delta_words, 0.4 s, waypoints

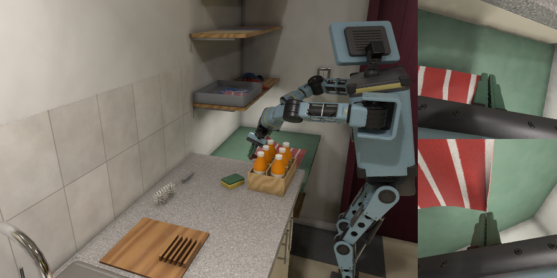R 389 772 2083, -10 82 56, -93 -28 24, 1. L 220 772 1722, -42 90 -14, -83 -31 47, 2. Base. Camera 1659, -1 36 93, 100 2 0

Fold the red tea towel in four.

R left 17 down 15 away 8 tipaway 1 ccw 1 tipleft 1 open 1 L left 18 down 14 away 8 tipaway 1 tipleft 2 close 2 B500500500
